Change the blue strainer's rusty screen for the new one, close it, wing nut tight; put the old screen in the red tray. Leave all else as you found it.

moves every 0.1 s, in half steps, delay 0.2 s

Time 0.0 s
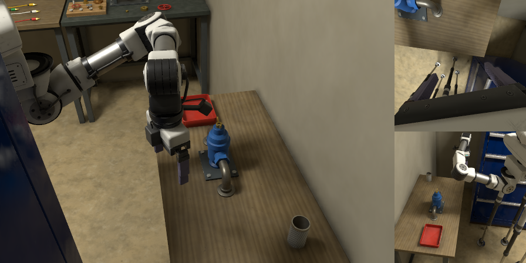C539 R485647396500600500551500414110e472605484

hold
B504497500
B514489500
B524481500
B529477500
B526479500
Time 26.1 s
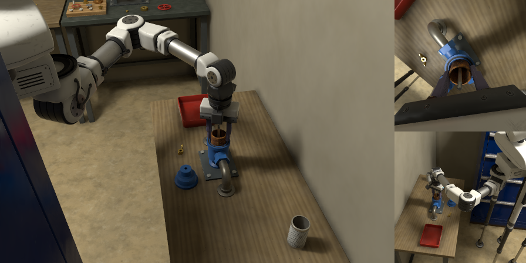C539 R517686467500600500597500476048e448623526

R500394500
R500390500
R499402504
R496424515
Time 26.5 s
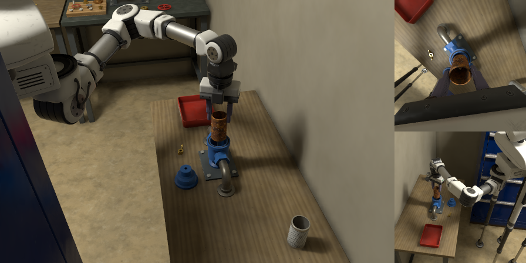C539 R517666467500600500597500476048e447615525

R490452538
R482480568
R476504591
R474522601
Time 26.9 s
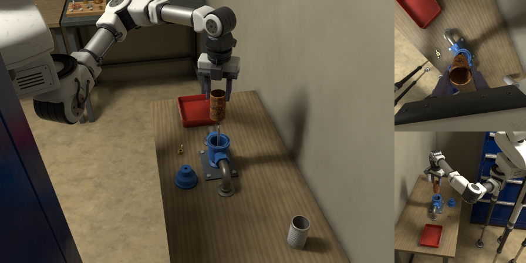C539 R515652476500600500597500476048e441608526

R474536603
R474544601
R475548599
R475552595
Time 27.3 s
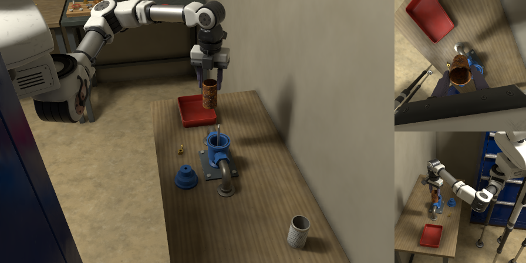C539 R510657495500600500597500476048e430613531

R474556593500500500500
R476560593
R476566589
R477570585
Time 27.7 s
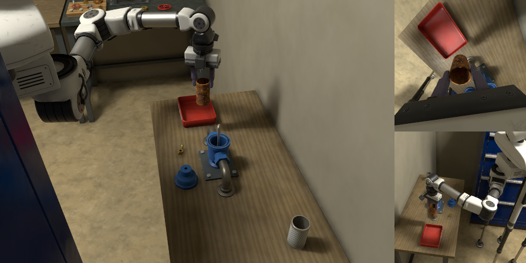C539 R505669516500600499597500476048e418621534

R481570574
R485572559
R490570538
R495562517
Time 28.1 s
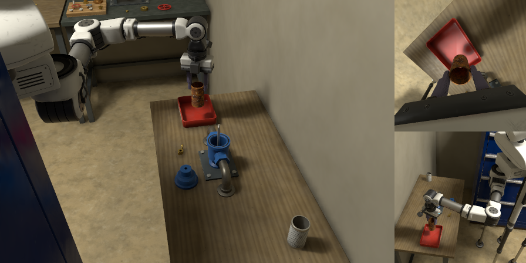C539 R500685534500600499597500476048e410630535

R499550504
R500536500
R500522498
hold
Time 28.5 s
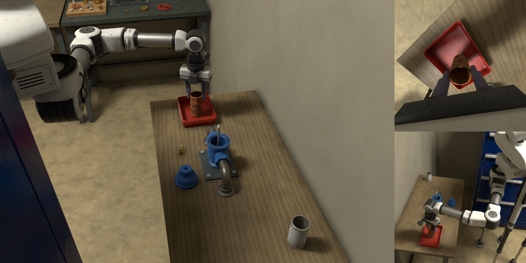C539 R499697537500600500597500476048e409636535

hold
R500506500500500500514
hold
hold
hold
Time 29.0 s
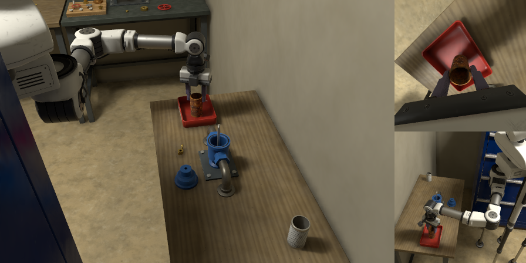C539 R499698537501600500597499476048e408637535

hold
R500498498
R500488498
R500468500
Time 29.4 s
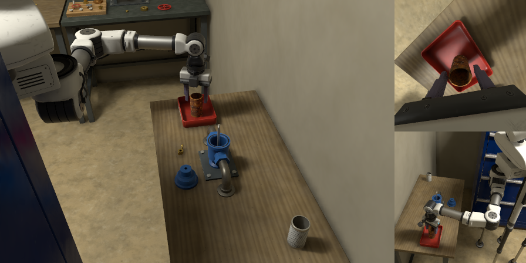C539 R499699537500600500597500476062e408638535

R505446493
R511426480500500500503
R520422458
R529430439
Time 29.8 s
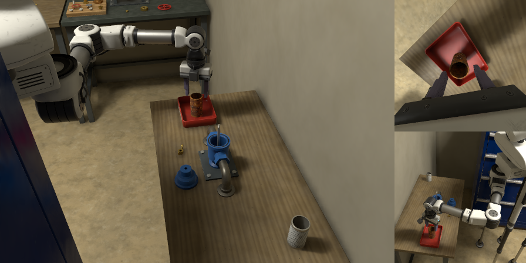C539 R500691536500600500597500476062e409634536

R536444423
R541456414
R544466410
R546474406
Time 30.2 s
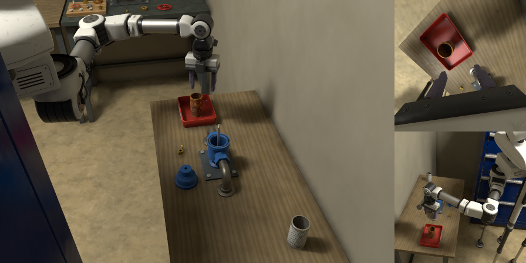C539 R507676522500600500597500476065e415626535

R543480404e569490487
R544484406
R546488406
R545492404
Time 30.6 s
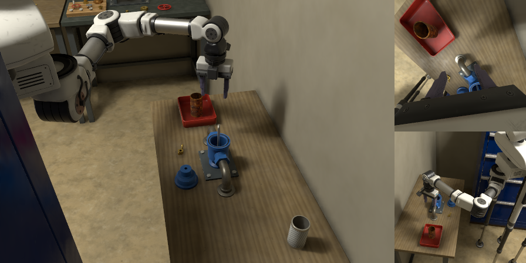C539 R516671501500600500597500476065e429622533

R545496404
R546498406
R546498406
R545500404
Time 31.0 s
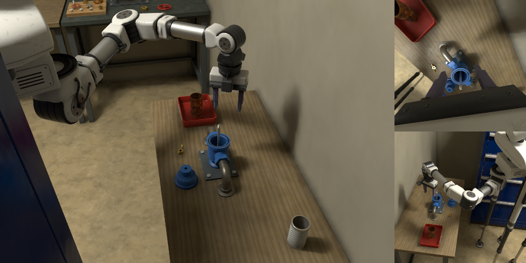C539 R526669480500600500597500476065e446619527

R545504404
R545506404
R545506404
R546508406
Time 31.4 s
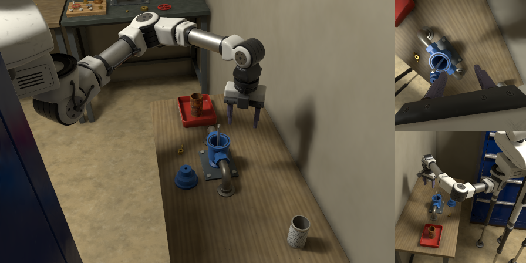C539 R537670456500600500597500476065e467618514

R546512406
R545514404
R545516404
R544516406
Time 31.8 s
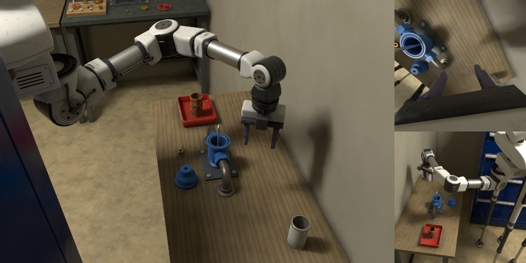C539 R545672438500600500597500476065e478618503

R544518406
R544522408
R544526408
R544532408
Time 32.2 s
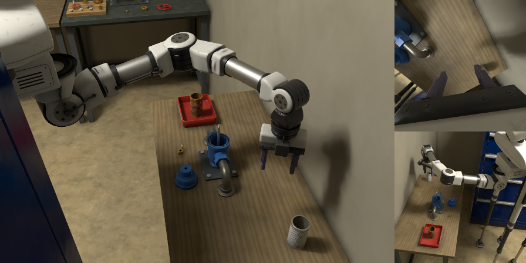C539 R555676417500600500597500476065e491620484

R539538417
R533542428
R526540447
R516534471
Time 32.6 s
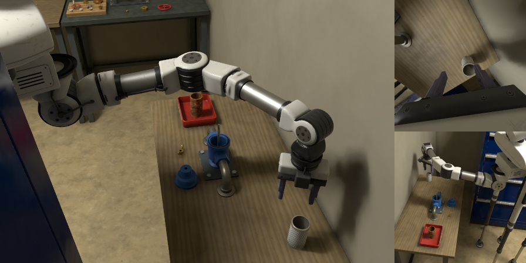C539 R564683398500600500597500476065e499625463

R506524489
R502512498
hold
hold
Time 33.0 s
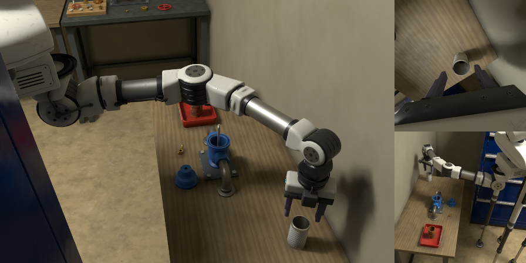C539 R566690392500600500597500476065e501629454

hold
hold
R502518498
R501538496
R501544496
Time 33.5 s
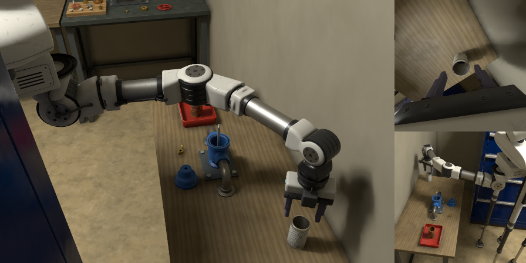C539 R567690392500600500597500476065e501629454

R502536498
R500524500
R498514500
R500506500
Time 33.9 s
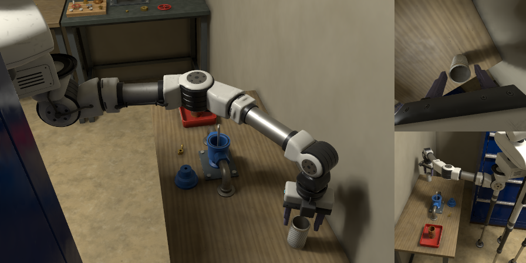C539 R567698391500600500597500476065e501633453

R500502500
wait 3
R500500500500500500480
hold
hold
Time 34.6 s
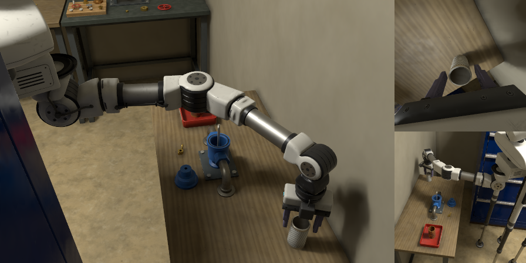C539 R567700391500600500597500476065e501634453

hold
hold
hold
R500490502500500500496
R497472505
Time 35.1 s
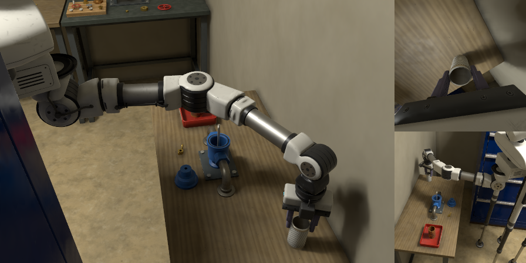C539 R567700391500600500597500476048e501634453

R489452518
R476438538
R464434556
R456438566
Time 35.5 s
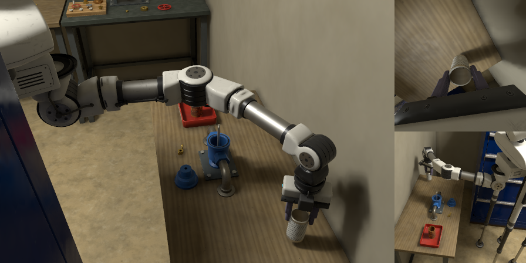C539 R565693394500600500597500476048e500631456

R453442570
R451444573
R449448575e462476581
R450450577
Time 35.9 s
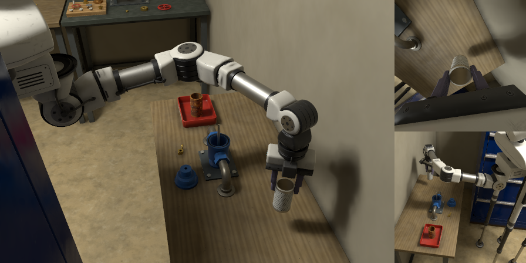C539 R556679408501600500597499476048e496623474

R450452579
R448454579
R448456579
R448458579
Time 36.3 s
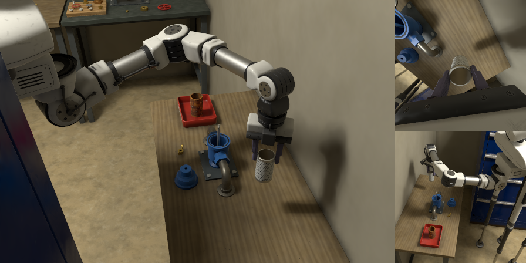C539 R545668425501600500597499476048e486617492

R446460580
R446462582500500502500
R447464584
R446468582
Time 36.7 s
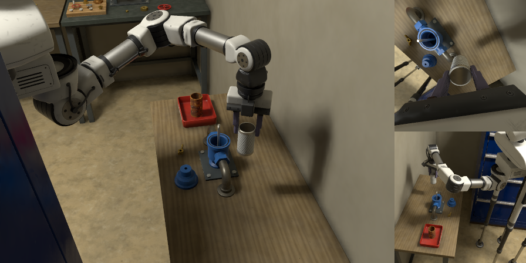C539 R533659443501600500597499476048e473613507

R448474579
R453482572
R463494557
R477508534
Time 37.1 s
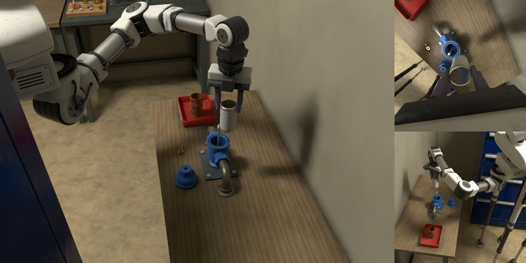C539 R522653461501600500597499476048e457611519

R488512516
R497508507
hold
hold
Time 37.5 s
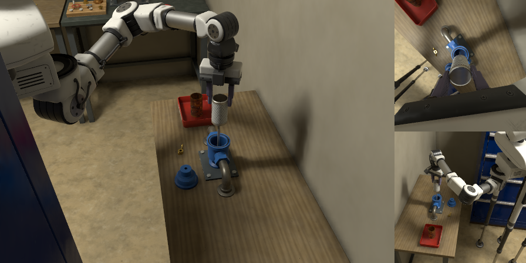C539 R517654467500600500597500476048e448612524

hold
R500528500
R498558500
R498572500
R500574500
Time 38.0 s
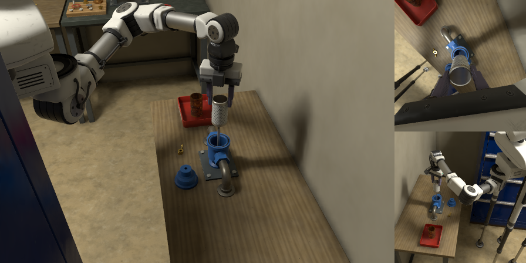C539 R517659467500600500597500476048e448615525

R500572498
R500566500
R500560500e503536504
R500552500
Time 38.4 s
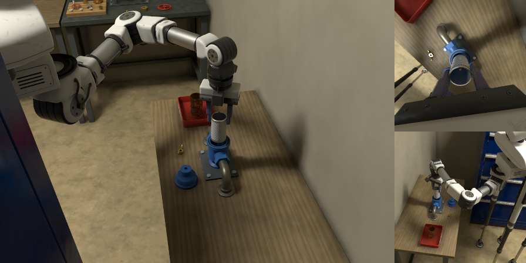C539 R517673467500600500597500476048e448621526

R500542500
R498534500
R500524500
R500516500
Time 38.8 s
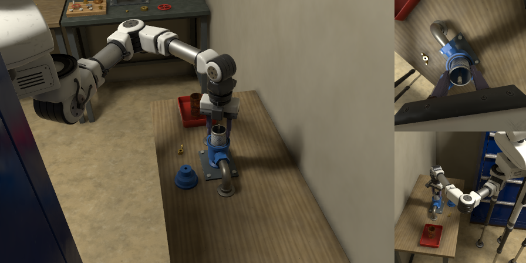C539 R517684467500600500597500476048e449628527

hold
hold
hold
R500500500500500500515
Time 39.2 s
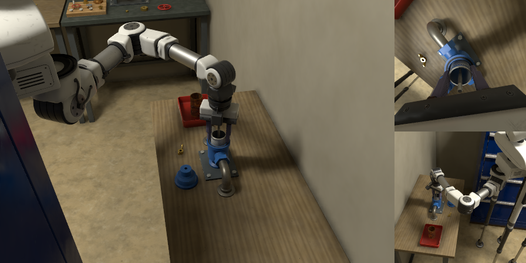C539 R517688467500600500597500476048e449629527

hold
hold
hold
hold
hold
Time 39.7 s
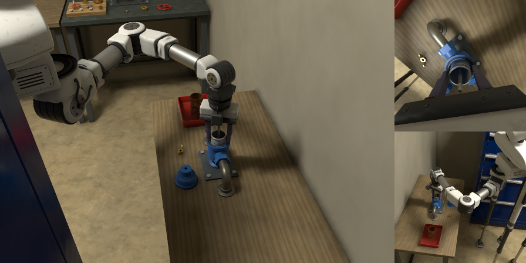C539 R517688467500600500597500476061e449629527

R500488500500500500492
R500466500
R498442498
R491420493
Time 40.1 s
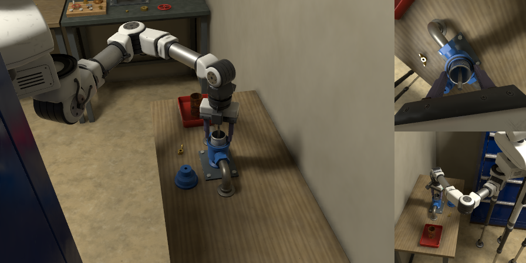C539 R517686467500600500597500476063e449629527

R477424483
R463450473
R450488464
R438524453
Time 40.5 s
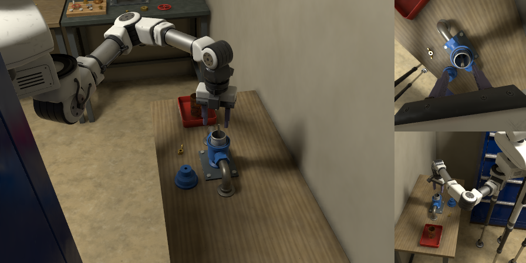C539 R513671465501600500597499476055e448621526

R433554450
R436572454
R445580460e505540503
R454580467
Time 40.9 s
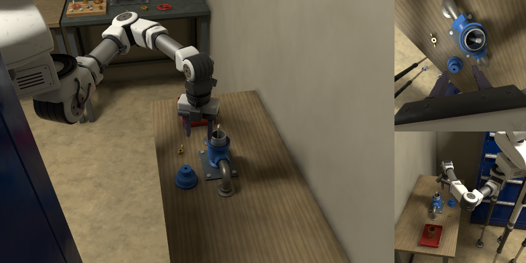C539 R500678455500600500597500476055e445621527

R468568477
R484550486
R493530495
hold
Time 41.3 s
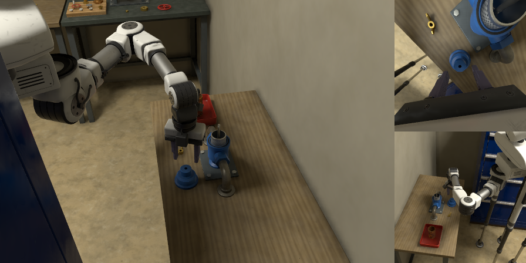C539 R491694449500600500597500476055e447629528

hold
hold
hold
hold
R500516500
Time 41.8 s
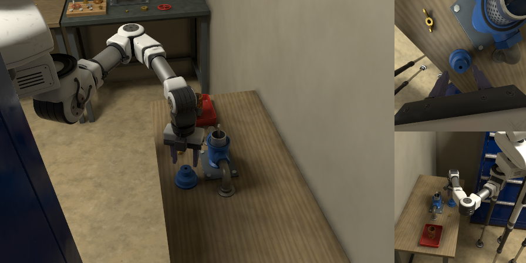C539 R491696448500600499597500476055e447631528

R502532500
R502536500
R500532500
R500524500
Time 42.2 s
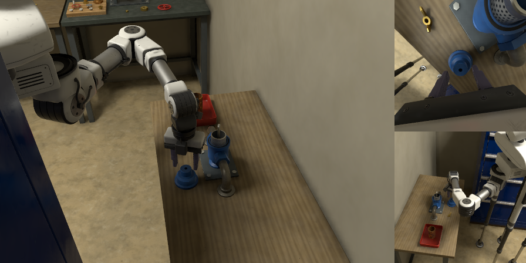C539 R491701448500600500597500476055e447633528

R500516500
hold
hold
hold
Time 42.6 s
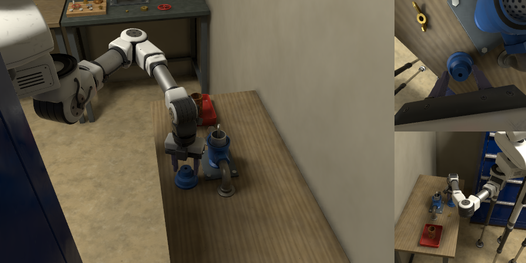C539 R491706448500600499597500476055e448635528

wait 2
R500500500500500502460
R500500500500500502460
R500500500502500500460
R500500500502500498460
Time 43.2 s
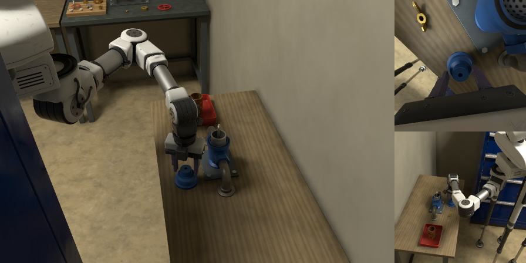C539 R491705448499600500597501476055e448635528

R500500500500500500462
hold
R500488500
R500468500
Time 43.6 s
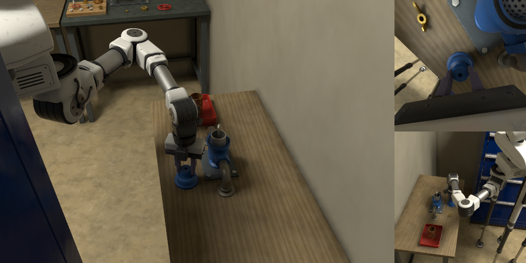C539 R491705448500600500597500476036e448635527

R502438502
R505410503e494464501
R511394506e494456499
R518392511
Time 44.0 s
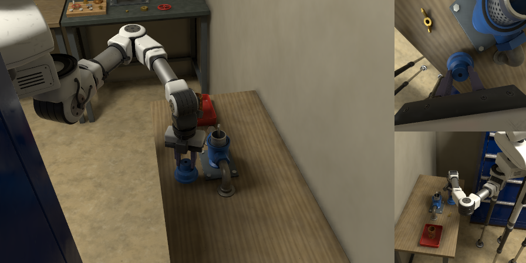C539 R491696449499600500597501476036e448631528

R527396518
R537400527
R548410535
R562424545
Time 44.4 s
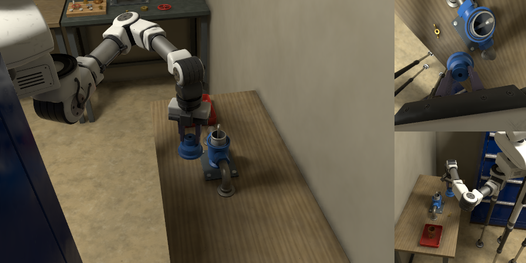C539 R496673452499600500597501476036e446621527

R569446550
R571470551
R560492543
R539508528
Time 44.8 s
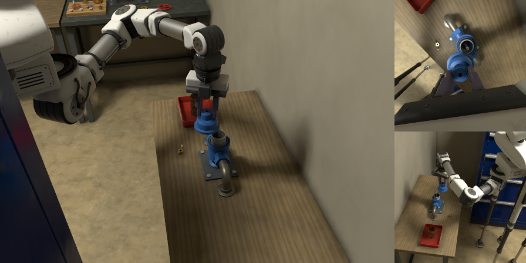C539 R510659462499600500597501476036e447615526

R521512515
hold
hold
hold
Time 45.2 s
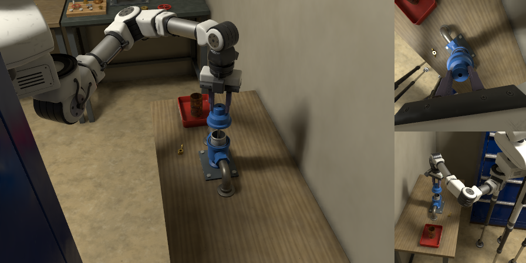C539 R517660467499600500597501476036e449616525

hold
R498516500
R498532500
R500540500
R500538500
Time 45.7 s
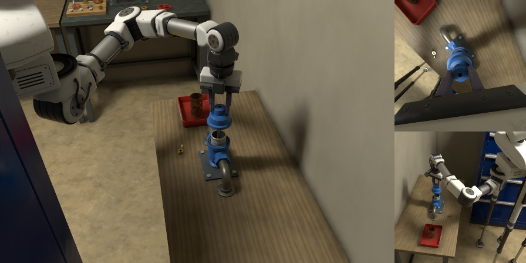C539 R517662467500600501597501476036e449617525

R498532500
R498528500
R500526500
R500526500
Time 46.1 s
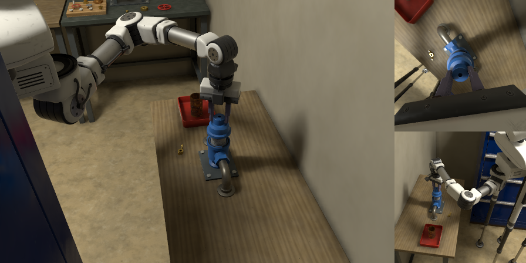C539 R517670467500600500597501476036e449621526

R500524500
R500520500
R500516500
R498510500
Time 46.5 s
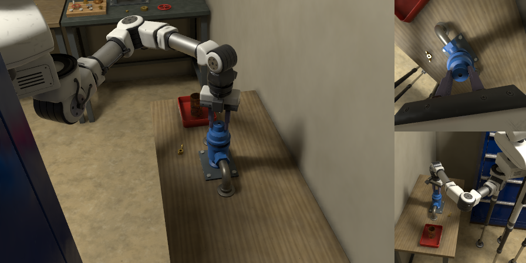C539 R517677467500600500597501476036e449624526

R500504500
R500500500
hold
hold
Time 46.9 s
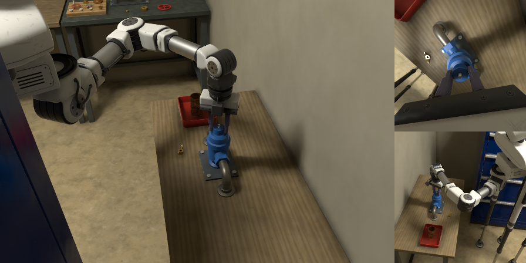C539 R517679467500600500597500476036e449625526

R500502500500500500515
hold
hold
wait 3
R500490500
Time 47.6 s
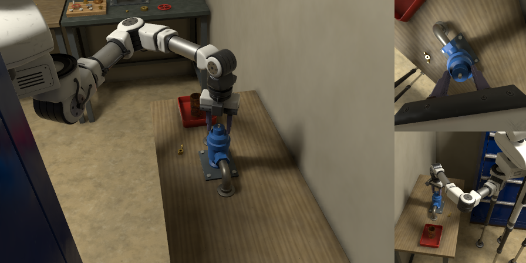C539 R517680467500600500597500476051e449625527

R500472500
R494458503500502500487
R483452507
R466460514
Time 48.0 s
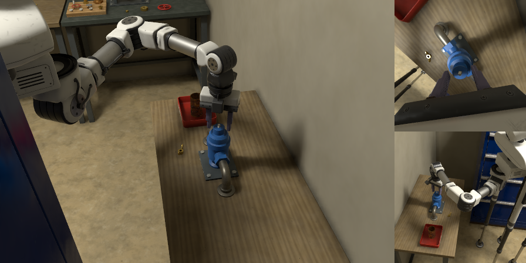C539 R517676467500600500597500476051e449624526

R443482525
R426510532
R423534535
R426552534
